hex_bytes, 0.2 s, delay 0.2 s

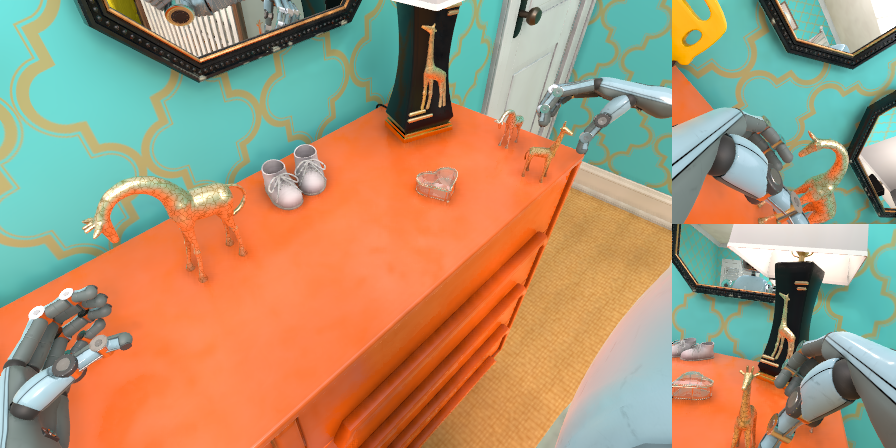R 385 413 640, -58 79 -20, -67 -32 66, 64, tips 16 49 128, 25 129 127, 7 129 128, -12 130 123, -28 132 107. L -286 375 251, 71 -14 69, 70 -3 -72, 70, tips 16 -46 128, 25 -132 127, 6 -132 127, -11 -133 123, -27 -136 106. Camera 1358, -5 69 72, 100 7 0

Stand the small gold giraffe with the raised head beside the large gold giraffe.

83D80A92580E8087EA6EA80080B8008007EF8008007FF8008008008008008008008008008008008008005A1800800800800800800800800800800800800800800800
